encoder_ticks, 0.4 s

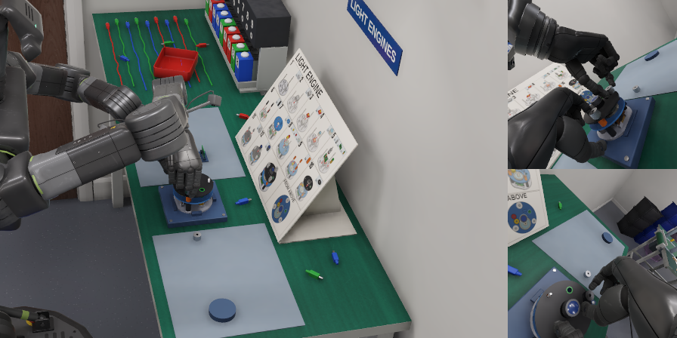R joints 124 5 -113 94 103 -105 162, 464 -58 85, 0 0 -100, 13 -99 0, 12, tips 15 28 124, 15 66 125, 6 44 73, -10 40 66, -22 39 59. L joints 53 45 -53 131 34 -46 30, 463 25 61, 36 -40 -84, -56 63 -54, 29, tips 15 -16 124, 15 -77 126, 6 -44 74, -10 -40 66, -21 -39 60. Torso joints 178. Base. Camera 163 -1469 1246, 24 76 -60, 97 -25 8
3463,2110,764,3115,3220,853,3888,12,15,28,124,15,66,125,6,44,73,-10,40,66,-22,39,59,2646,2558,1444,3538,2440,1525,2393,29,15,-16,124,15,-77,126,6,-44,74,-10,-40,66,-21,-39,60,178,0,0,2048

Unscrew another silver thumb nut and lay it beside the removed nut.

3463,2110,764,3115,3219,854,3886,4,15,34,124,16,61,125,6,43,75,-10,40,66,-22,39,60,2646,2558,1442,3535,2443,1521,2393,26,15,-17,124,16,-72,125,6,-44,75,-10,-40,66,-21,-40,59,178,0,0,2048
